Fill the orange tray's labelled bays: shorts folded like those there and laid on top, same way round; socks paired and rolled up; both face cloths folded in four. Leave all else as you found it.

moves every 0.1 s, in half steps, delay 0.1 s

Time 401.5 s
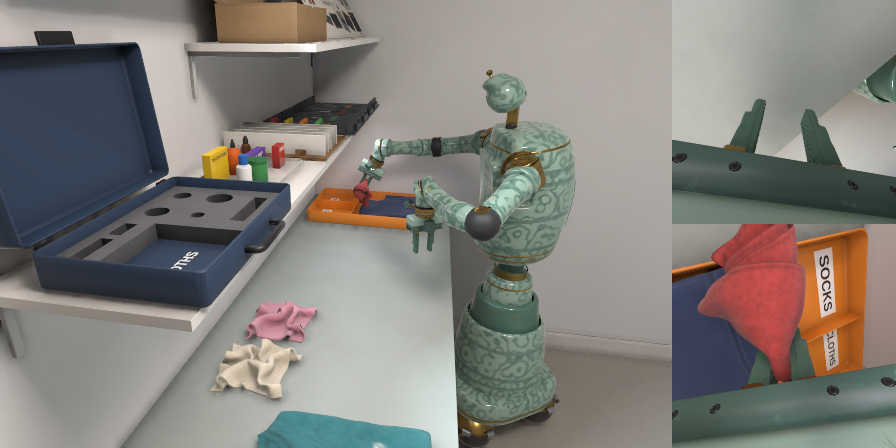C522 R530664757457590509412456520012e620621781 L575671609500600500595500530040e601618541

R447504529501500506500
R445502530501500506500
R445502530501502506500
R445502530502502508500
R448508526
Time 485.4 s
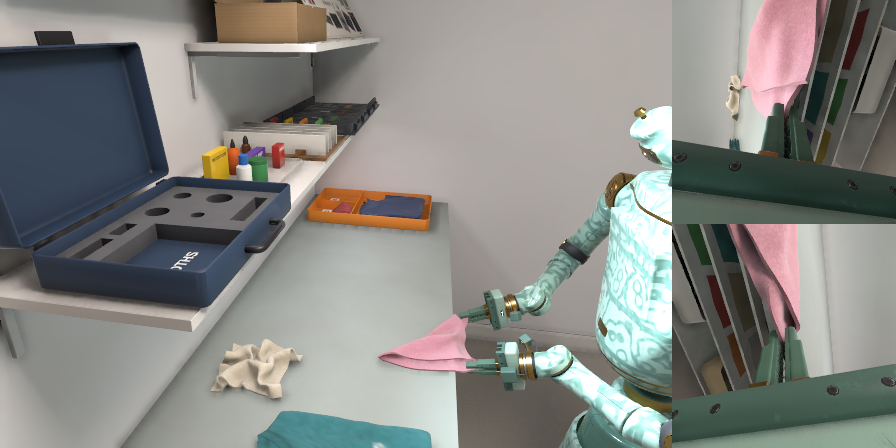C522 R596699550405531504470405501004e699666597 L587698495412531536528595488003e660672407

Le430470486
Le431468489
Le432466495
Le435464501
Le436464507
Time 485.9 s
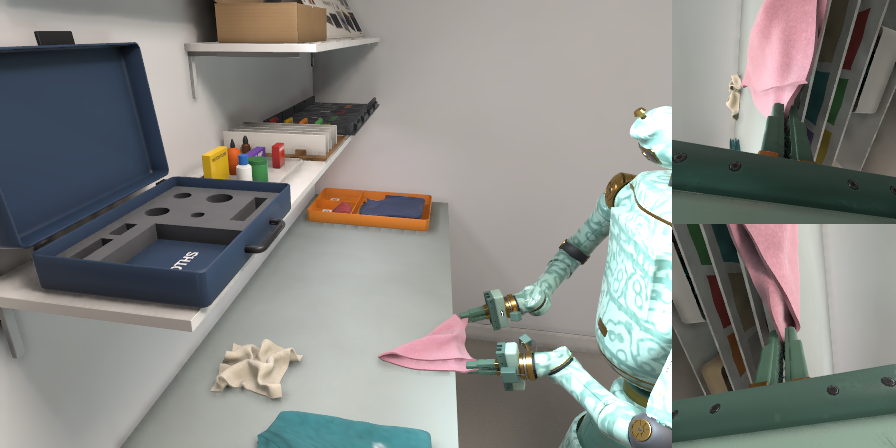C522 R596699550405531504469405501004e699666597 L587698495412531536528595488003e646665405

R502490500499500496500 L498492500499498496500e448468504
R502474500496500491500 L498476500500498488500e451466500
R502464500493500485500 L494464501501498484500e472474493
R504460497493500483500 L497460505502498481500e484484493
R504458497493500485500 L496458503503498483500
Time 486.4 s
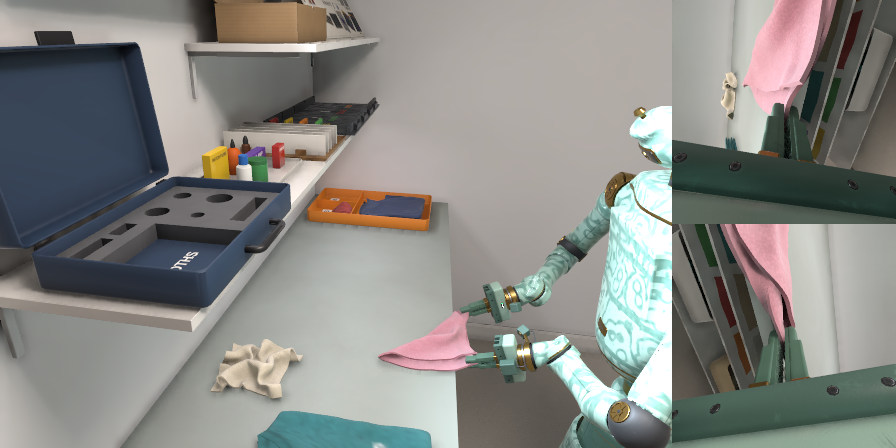C522 R597692550408540503461408505004e698664600 L586692495415540535538592489003e633656405

R502458498493500485500 L498460502501500484500
R502458500493500483500 L498458502501500484500
R502456500495500483500e474486511 L498456502498500482500
R500454500497500484500e469488508 L498454500496500482500
R500454500497500484500e468490502 L500454500497500484500
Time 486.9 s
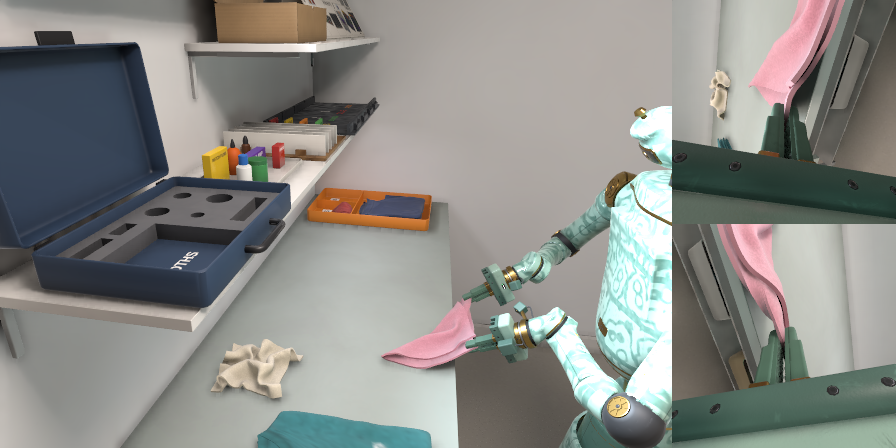C522 R597682549414551501449414510004e693661603 L585682496422552535551585489003e630653404

R500454500496500482500 L500454500497500484500
R500454498496500482500 L500454500497500484500
R500456498496500482500 L500454500497500484500
R500456500497502484500 L500454500496500482500
R500454500497502484500 L500454502495500483500
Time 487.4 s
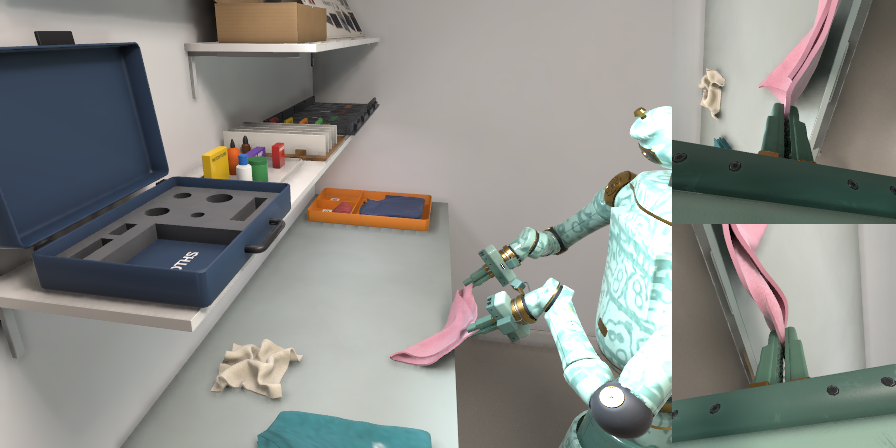C522 R597670549423564499437424513004e685659603 L585670495430564533563576486003e625649405

R502454500496500482500 L502454502495500485500
R502454500497498484500 L502454500497500484500
R504454499497500486500 L504454499497500486500
R506454499497500486500 L506454499498500488500
R508454498498500488500 L508452498498500488500e469456510
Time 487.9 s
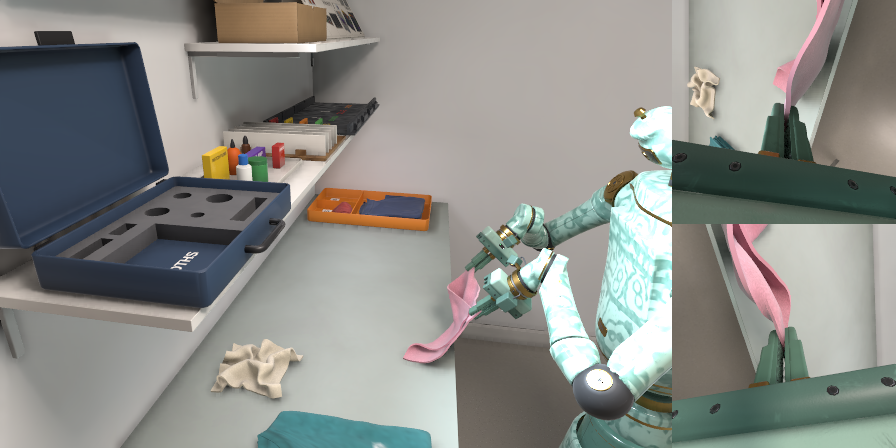C522 R598658549432573497427433515004e673655601 L586657495440573531573567484003e618643410

R510454498498500488500 L508452498498500488500e467446507
R510454498498500488500 L510454498498500488500
R510454498498500488500 L510454498498500490500
R510454498498500488500 L510452498498500490500
R510454498500500490500 L510452498496500491500
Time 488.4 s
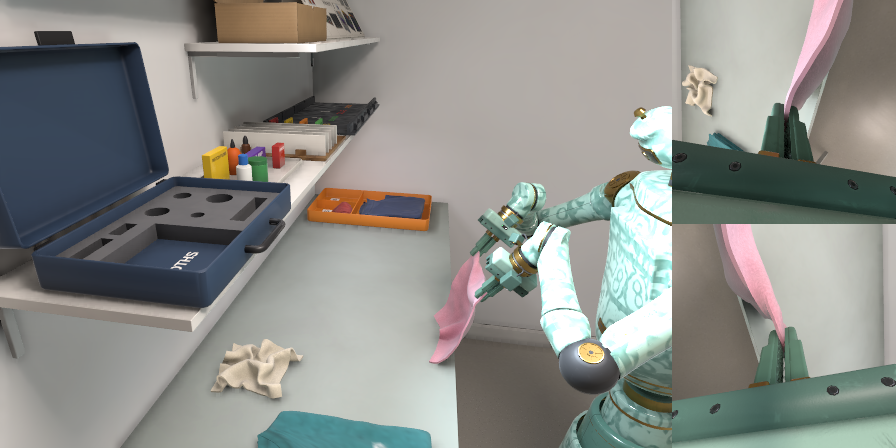C522 R600645549440580495421441517004e662645603 L588645495447580530579559483003e611631412

R510454498498500490500e468438515 L510452498496500491500
R510452498498500488500e472438514 L510454498498500488500
R512452498498500488500 L510454498498500488500
R510464498498500492500 L508462498498500492500
R504482499
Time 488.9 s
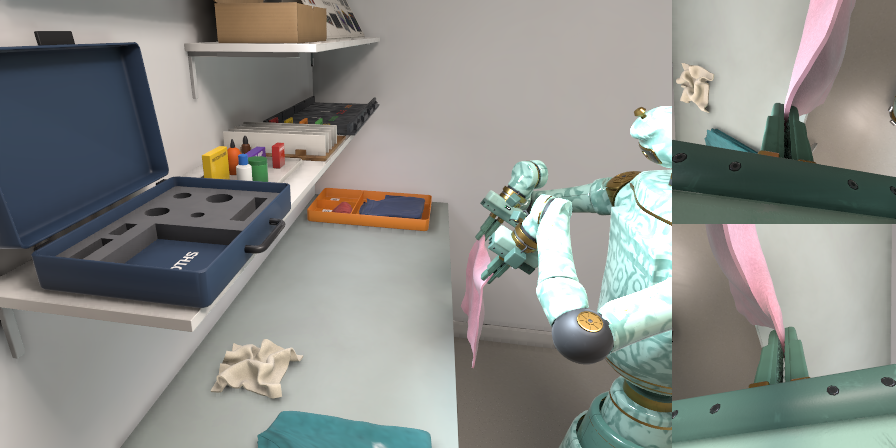C522 R603632548447585494416449518004e653626607 L591632494455585527584551481003e605614414

hold
R500500500500500498500 L500498500
R502500500 L500498500
hold
hold
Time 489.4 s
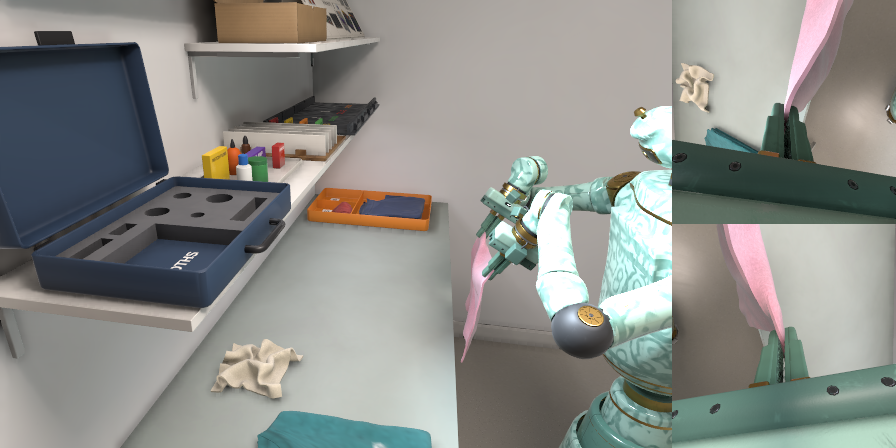C522 R603631548448585494415450518004e653625608 L591631494455585527584550481003e605614414

hold
R516512499 L515512495
R530526496 L531526490e506520491
R534532495 L533532489500500498500
R526536497500500498500 L525536493
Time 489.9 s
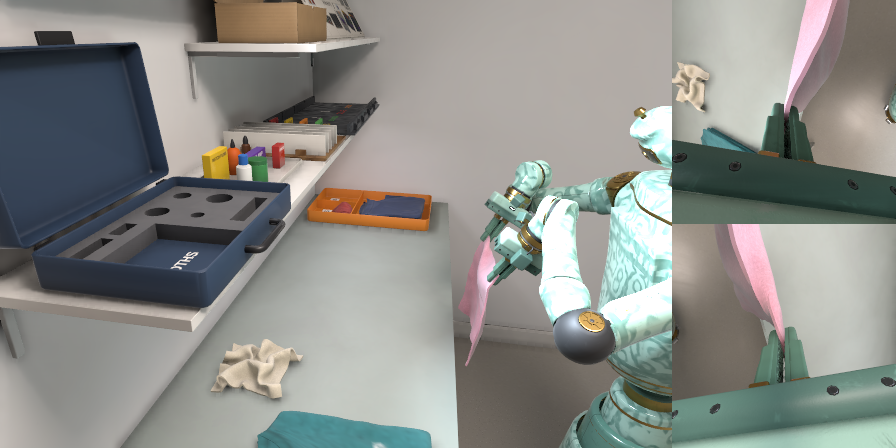C522 R607636547448585493415450518004e656628609 L595636493455585527584550481003e606617412

R514542499499500496500e520542496 L513542495499500496500
R504546501 L504546499499500496500
R500546502499500496500 L500546500499500496500
R498546502499500496500 L500546498499500496500
R498546500499500496500 L500548498499500496500
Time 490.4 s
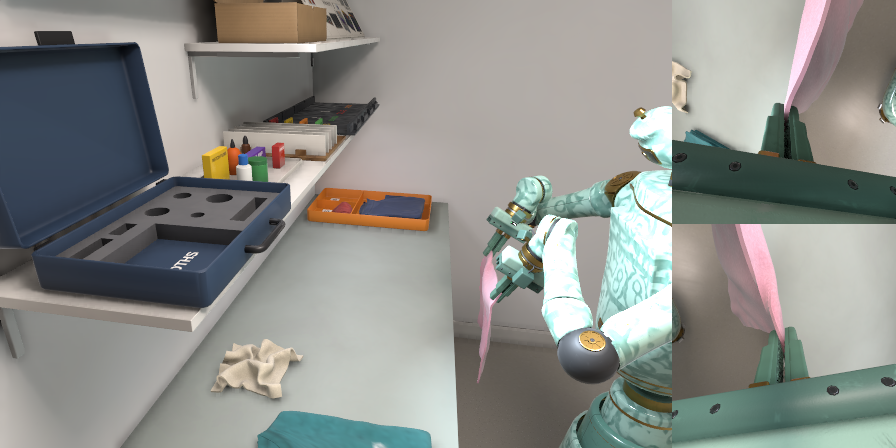C522 R609648548451587493414453518004e662639607 L596648492458587527586547481003e609626411

R498546500499500496500 L500548498499500496500
R496546501e529546482 L496548501499500496500e522544498
R495546503500502498500e529546480 L494546501499500496500e522544498
R491546504499502496500e525540481 L490544502
R488544502499500496500 L488544500499500496500
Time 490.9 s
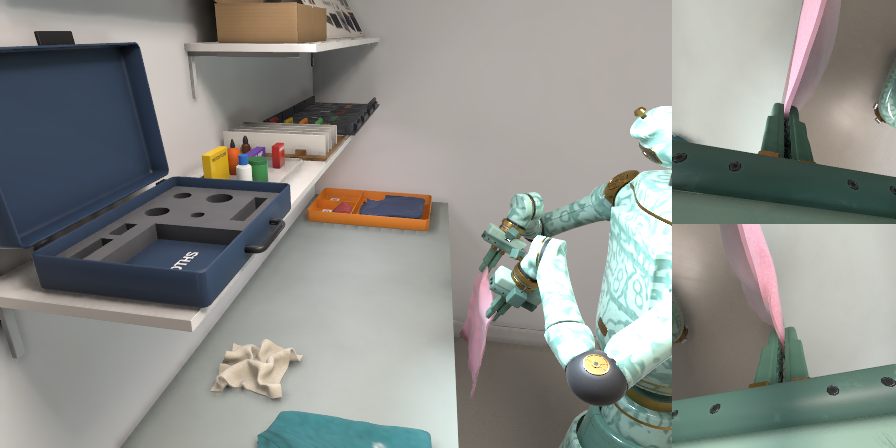C522 R607661548454588492412456519004e669651603 L595661493461588526588544481003e615637410

R486544503499500496500 L486546501
R486544503499500496500 L486546503499500496500
R486544503 L486544503501500496500
R487542505500500498500 L488540500
R493526504500500498500 L494526499500500498500
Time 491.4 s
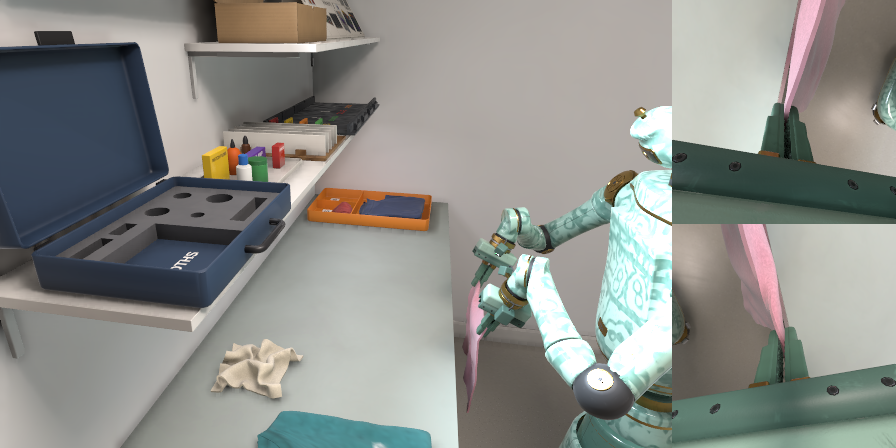C522 R604672549457590492411459519004e673656599 L591672493465590526589541480003e618643410

hold
hold
hold
hold
hold
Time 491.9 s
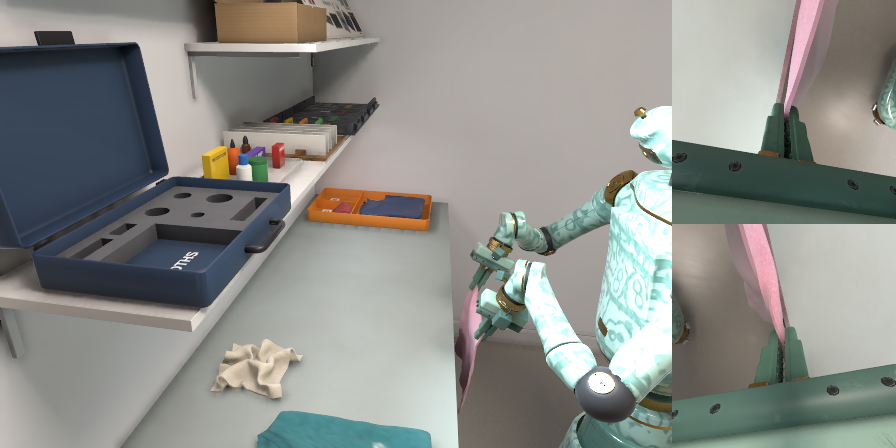C522 R603674549457590492411459519004e674657599 L591675493465590526589540480003e619644410

hold
R488506502 L488506502
R476514505 L476516505
R471520506 L470520504
R471518506e497510484 L470518504
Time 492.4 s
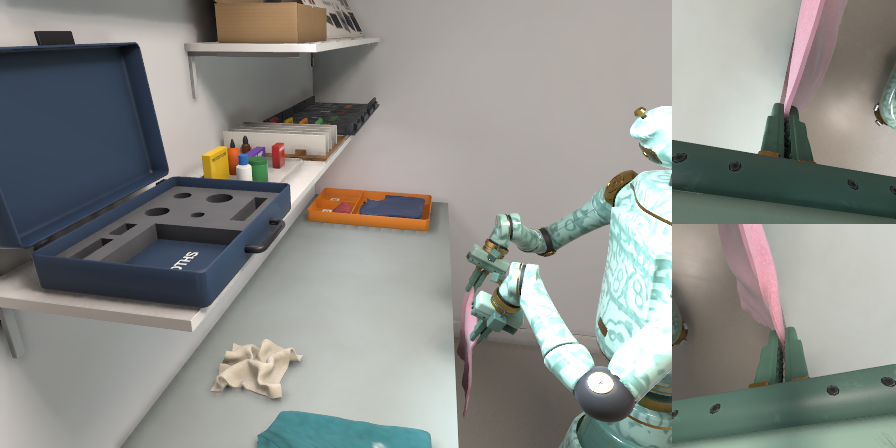C522 R599677550457590492411460519004e673658597 L586677494465590525590540480003e619645411

R473518505 L473516505500498502500
R473518505 L473516505
R469514506 L471514506
R469510506 L469512506
R467508507 L467510507
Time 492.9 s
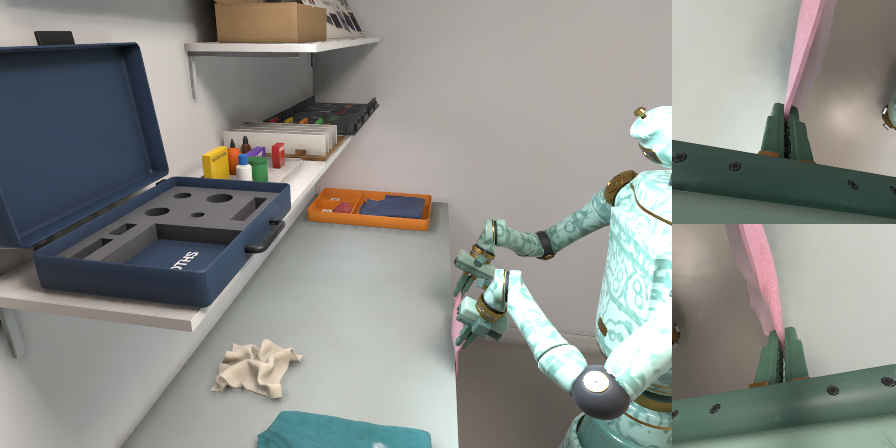C522 R591682552458590491410460519004e671659594 L579681496464590525589541481003e619646413

R467508507 L469508506
R469508506 L469508506
R469508506 L467508507
R467506509 L467508507
R467506507 L468506504
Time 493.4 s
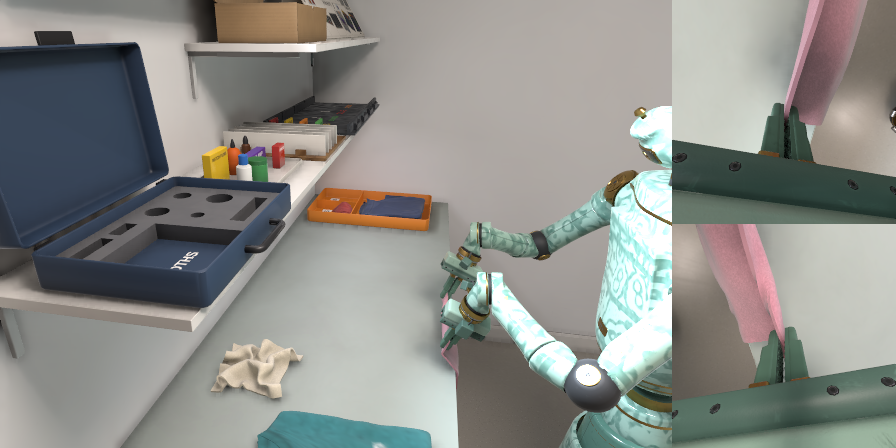C522 R581684554458590491410460519004e666657591 L569684498465590525589540481003e618646418

R467502507498502502500 L467502507502500502500
R467500507 L465500507
R467498507500500502500 L467498507500500502500
R465498507 L467498507
R467498509500500502500 L467498507500500502500
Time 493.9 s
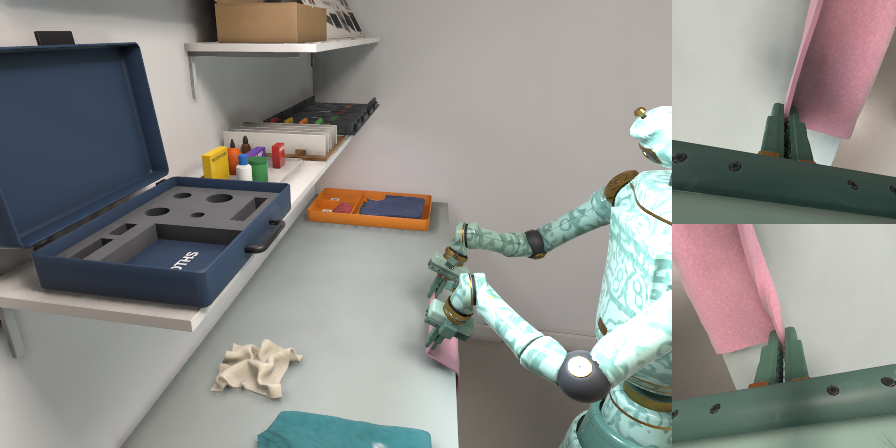C522 R572685556457590491411459519004e660655589 L560685500464590525589541481003e615644423

R465498509501500504500 L465498507501500504500
R467498507 L465500507
R467498507 L467500507
R467498507500502502500 L467498507500500502500
R465498507 L467498507
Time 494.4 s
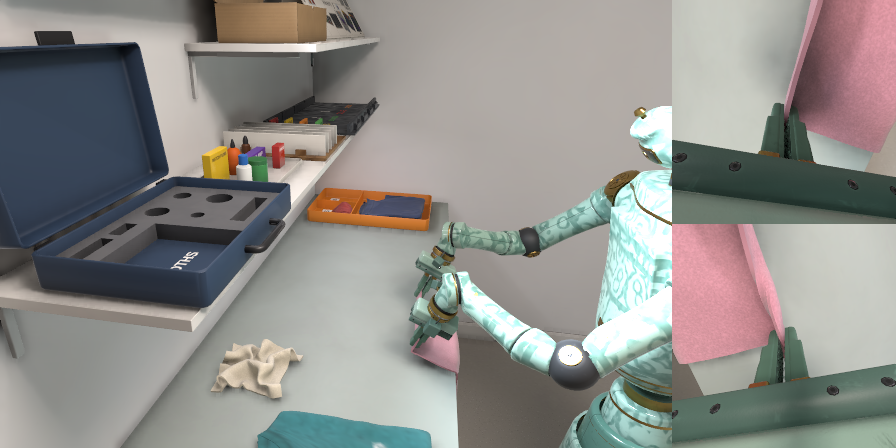C522 R564685558455589491412457519004e656652586 L551685502463589526588543481003e614643427

R465498507500500502500 L467498507500500502500
R465498507 L465498507
R467498507501500504500 L467498507501500504500
R467498509 L467498507
R467496507 L465498507
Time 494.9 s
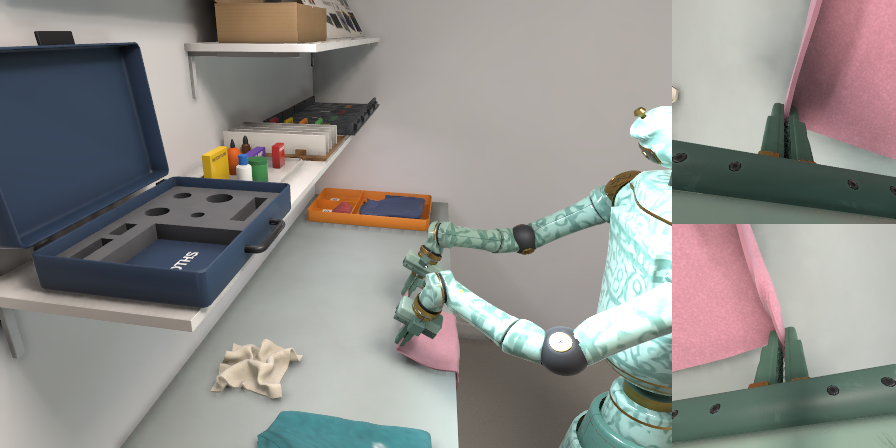C522 R553685560453588492413456519004e648647582 L541685504461588526587545481003e611639435

R469498506500500502500 L467498507500498502500
R480498504 L480498504
hold
hold
hold
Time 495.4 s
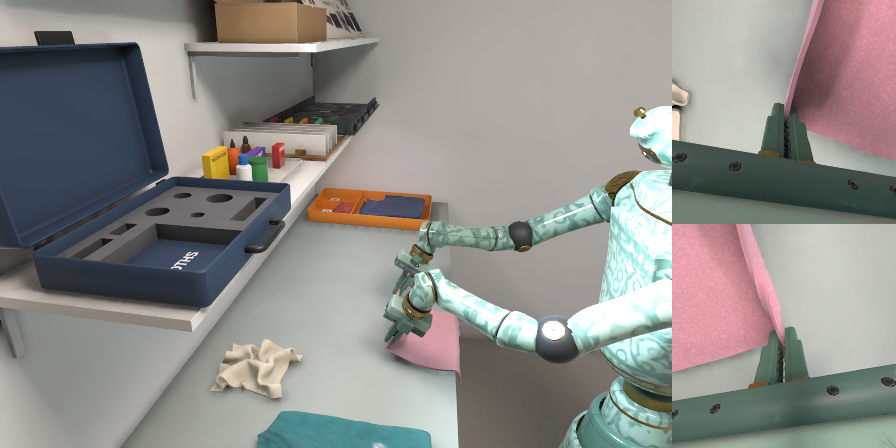C522 R549685561453588492413455519004e645645580 L536685505460588526587545481003e610637439

hold
hold
hold
hold
R493494504 L494494501502502500500
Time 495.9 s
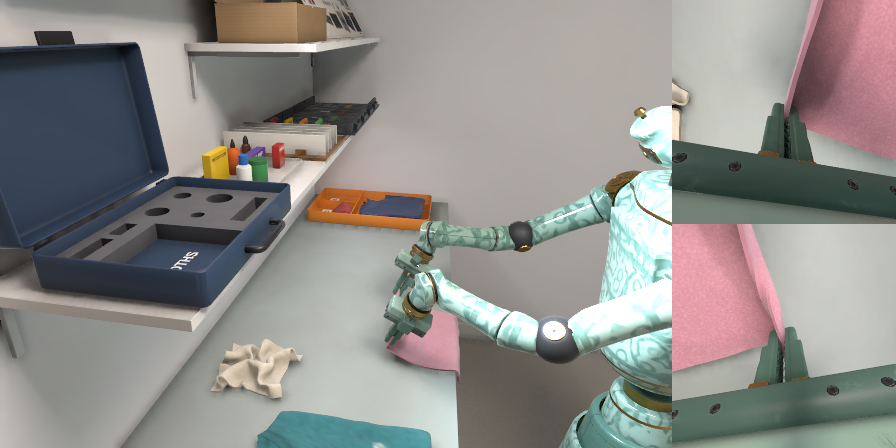C522 R549685561453588492413455519004e645645580 L536685505460588526587545481003e610637439

R489488504502502498500 L490488502502502498500
R500480500501502496500 L502480500499500496500
R516474497501500494500 L516472497499500494500
R525470495499500494500 L524470495499500494500
R525470495498500492500 L525470495498500492500
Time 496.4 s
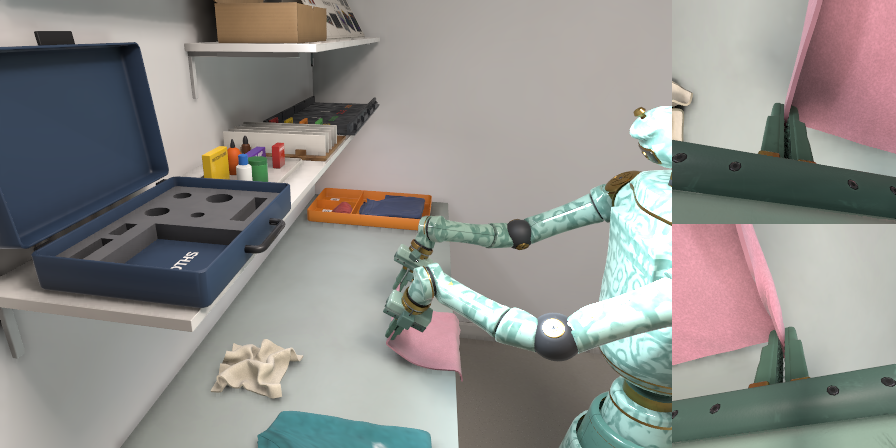C522 R549680561455589493412457519004e644643580 L537680505463589526588543481003e609635439

R525474495498500492500 L525472495498500492500
R524474495498500492500 L524472495499500494500
R529480494499500496500 L529480494
R533484493500500500500 L533486493500500500500
R533490493501500504500 L535490493500500502500
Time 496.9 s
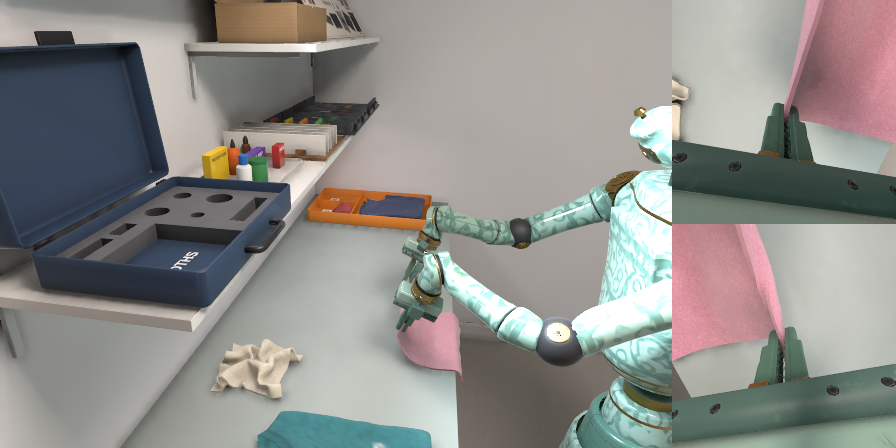C522 R556674560459591492410461520004e645643583 L544674503466591526590539481003e609635435

R533490493501500504500 L533490493501502504500
R535492493501500504500e525522511 L533492493499502504500
R535492493501500504500e524522509 L533492493501500504500
R533494493501500504500 L533492493501500506500
R531496494501500506500 L531496492502500508500
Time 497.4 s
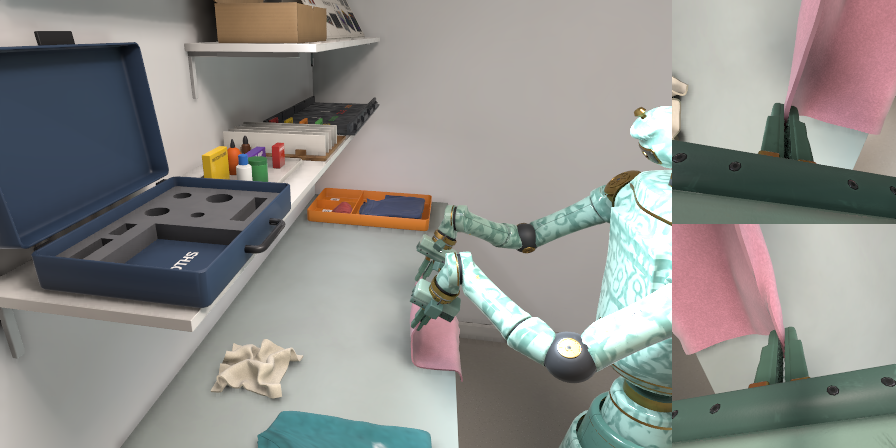C522 R565672558455589493412457520004e652649587 L553672501462589527588543481003e611638427

R529502492502500512500 L529502494502500512500
R527508495503500516500 L527510495503500514500
R525512495504498518500 L525512495503500516500
R525512495504498518500 L524512495504500518500
R525512493504500518500 L524512495504500520500
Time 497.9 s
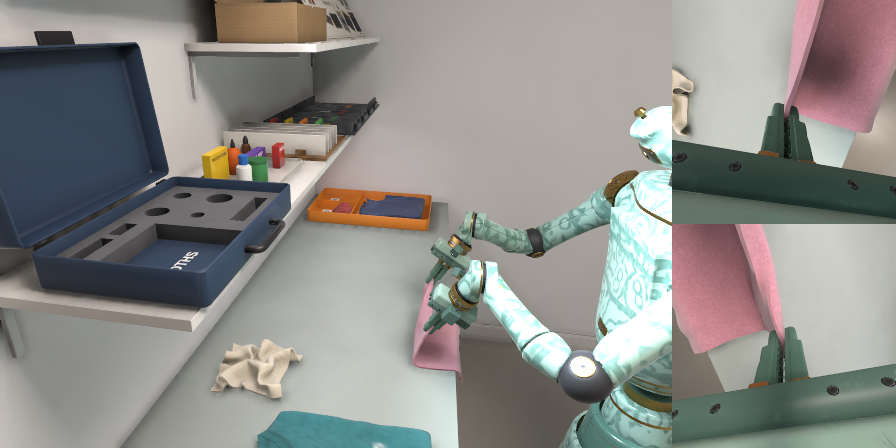C522 R572673556444583495418446518004e661655590 L560673500452583529582554482003e615643419

R525512495504502518500 L525512495504500520500
R525512495502500518500 L525512493504500518500
R525514495504500518500 L525514495504500518500
R524516495504500518500 L524516495504500518500
R522516496504500520500 L521518494504500518500
